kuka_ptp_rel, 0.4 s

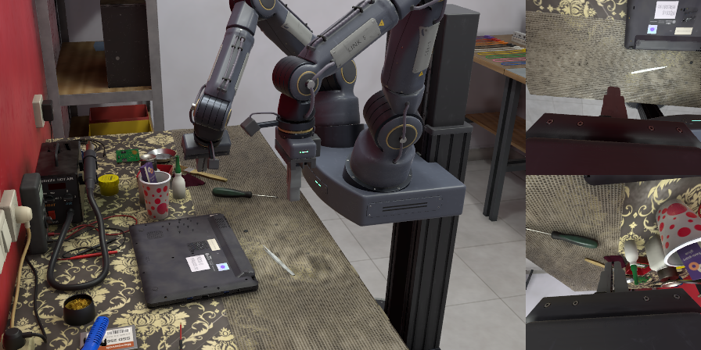R joints -33 60 2 88 -48 76 -30, 452 -52 118, 5 -57 -82, 100 8 0, 3. L joints -3 3 -26 111 -20 59 -14, 340 384 233, 0 1 -100, 0 -100 -1, 0. Torso joints 499. Base. Camera 653 1405 747, -22 -89 -41, -97 24 1

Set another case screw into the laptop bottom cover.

R: PTP_REL {A1 -4.30, A2 13.84, A3 1.66, A4 -17.70, A5 0.90, A6 4.36, A7 -2.62}
R: GRIP(0.0)
L: PTP_REL {A1 -0.04, A2 -0.04, A3 0.03, A4 0.04, A5 -0.05, A6 0.02, A7 0.09}
